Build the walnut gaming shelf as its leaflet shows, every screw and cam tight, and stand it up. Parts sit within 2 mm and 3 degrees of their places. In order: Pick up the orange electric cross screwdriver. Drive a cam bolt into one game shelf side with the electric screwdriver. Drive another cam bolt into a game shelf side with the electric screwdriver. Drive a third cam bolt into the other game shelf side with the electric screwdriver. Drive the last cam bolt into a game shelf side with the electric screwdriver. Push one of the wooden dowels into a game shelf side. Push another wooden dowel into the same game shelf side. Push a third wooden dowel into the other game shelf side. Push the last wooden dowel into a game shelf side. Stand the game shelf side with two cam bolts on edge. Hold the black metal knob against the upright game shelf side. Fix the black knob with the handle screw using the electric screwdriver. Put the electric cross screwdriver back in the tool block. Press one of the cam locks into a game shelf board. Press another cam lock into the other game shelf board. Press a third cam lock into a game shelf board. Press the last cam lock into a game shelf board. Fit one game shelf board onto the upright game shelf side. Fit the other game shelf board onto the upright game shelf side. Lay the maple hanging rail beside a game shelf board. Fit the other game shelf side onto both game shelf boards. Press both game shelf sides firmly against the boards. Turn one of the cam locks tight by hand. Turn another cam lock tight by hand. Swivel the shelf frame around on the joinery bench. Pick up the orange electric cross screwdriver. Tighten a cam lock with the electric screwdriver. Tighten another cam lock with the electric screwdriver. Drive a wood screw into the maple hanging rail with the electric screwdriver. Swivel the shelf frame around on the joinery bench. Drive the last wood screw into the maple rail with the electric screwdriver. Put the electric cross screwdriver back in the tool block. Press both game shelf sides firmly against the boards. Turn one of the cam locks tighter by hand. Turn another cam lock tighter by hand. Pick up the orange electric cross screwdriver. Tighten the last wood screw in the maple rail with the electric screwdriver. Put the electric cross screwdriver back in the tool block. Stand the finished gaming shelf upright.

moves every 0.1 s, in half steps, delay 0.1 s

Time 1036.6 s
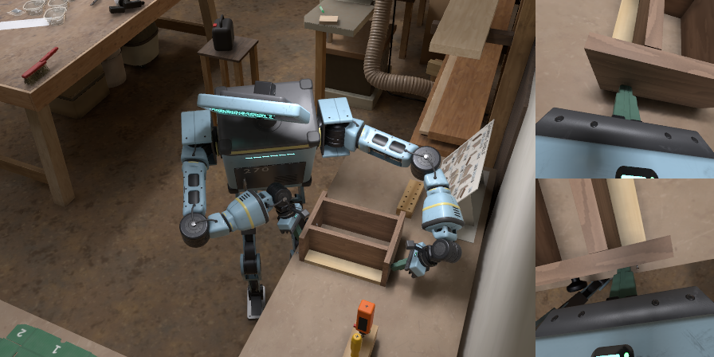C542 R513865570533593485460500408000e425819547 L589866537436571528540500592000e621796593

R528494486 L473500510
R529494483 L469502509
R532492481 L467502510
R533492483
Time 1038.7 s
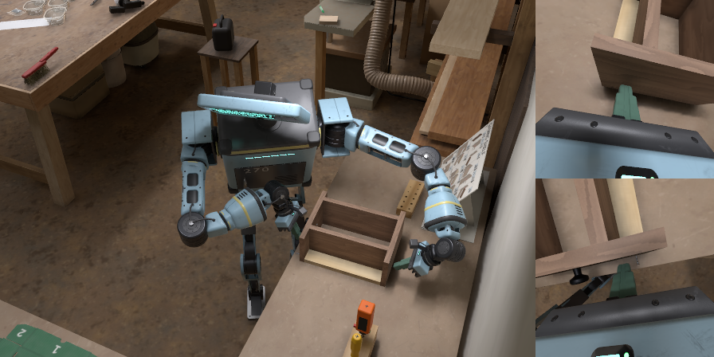C542 R511860571534593486460500408000e423815545 L592860535436571529540500591000e621794593

R495408505 L504400501e510456517
R495416503 L497404497498498500500e508458516
R498436501 L465422483488488489500e514464528
R500460502 L430438468477474476500e518464542
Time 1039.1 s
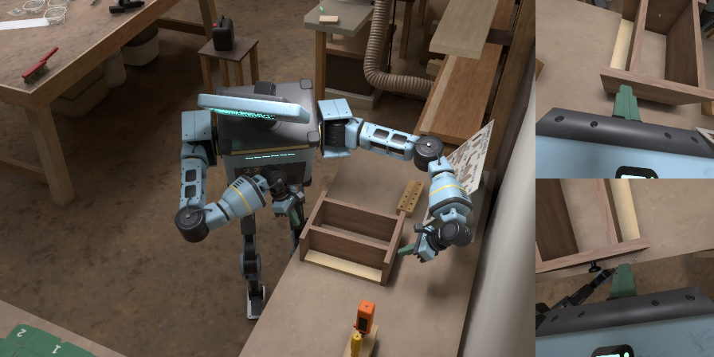C542 R510843572534593485460500408000e425807543 L593842535436572527540500592000e622787596

R500482500 L405448460471466468500e512464536
L396452455467464465500e502460517
L398456454467464465500
L407458458469466468500
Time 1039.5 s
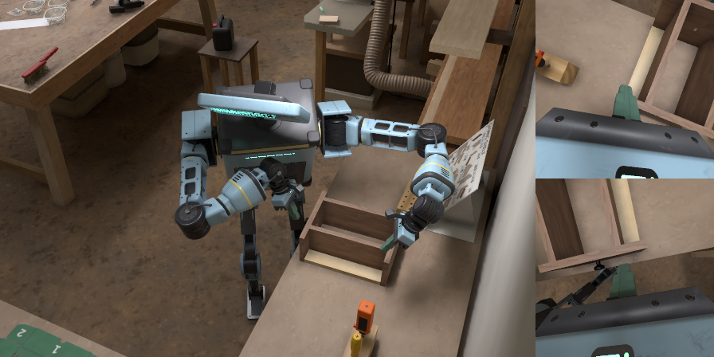C542 R510838572534593485460500408000e426804542 L574830527451587498520514597000e625778602

L432466469475474475500
L457480481485482486500
R500500500 L480492491493490494500
hold
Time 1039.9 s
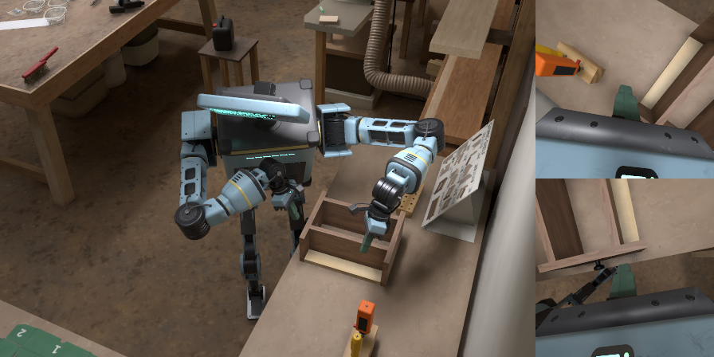C542 R510838572534593485460500408000e426804542 L558822520472592472504530595000e620770597

hold
hold
hold
B500500506
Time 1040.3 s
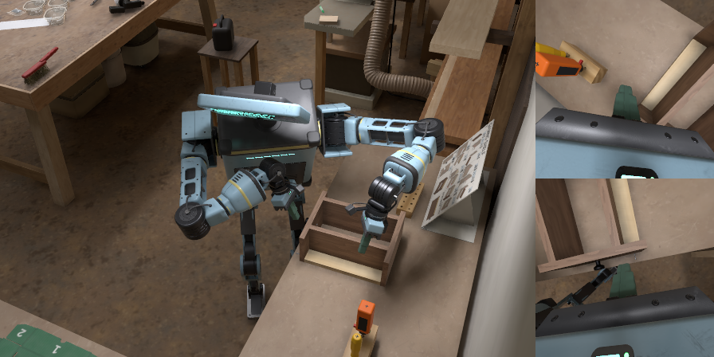C542 R510838572534593485460500408000e426804542 L558822520472592472504530595000e620770597

B500500516
B500500527
B500500537
B500500547
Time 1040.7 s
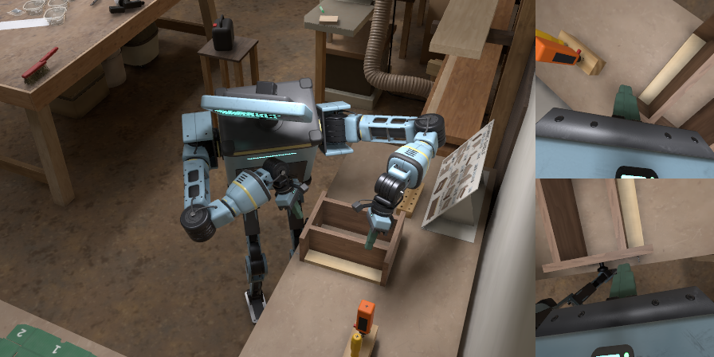C542 R514838574535593487465500406000e431804540 L565822524474592470498530595000e622770603

B500500557
B500500564
B499500569
B499500573
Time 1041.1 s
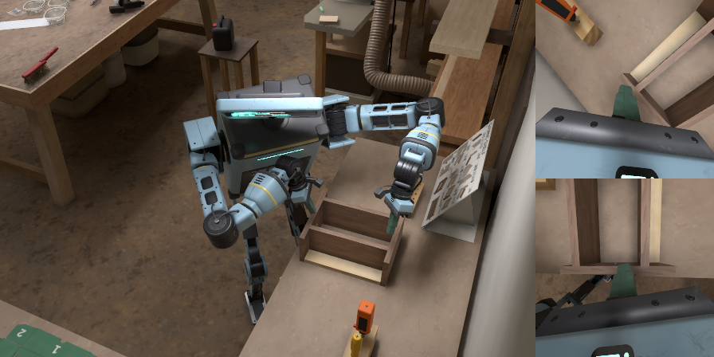C542 R528838581537593495486500401000e455804531 L589822543481592466478530593000e629770635

B500499576
B500499578
B500500578
B500500575
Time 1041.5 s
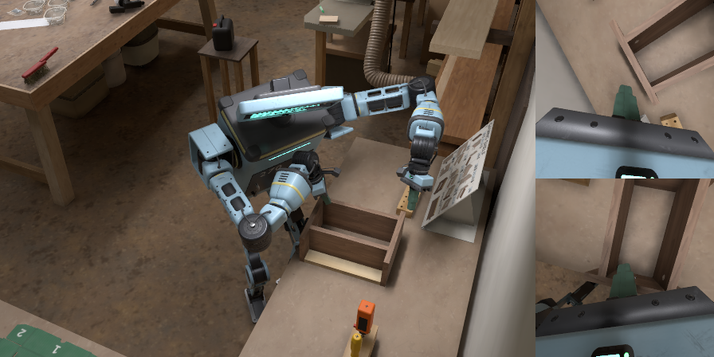C542 R542838593537593504509500400000e483804527 L610822571489592462457530585000e627770669

B500500571
B499500566
B499500559
B500500550
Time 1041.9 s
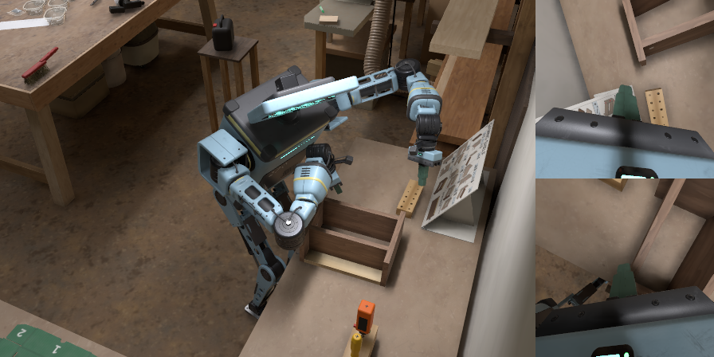C542 R552838606535593511529500404000e508804529 L622822598497592461441530575000e620770697

B500500541
L500500498 B500500531
B500500520
B500500509
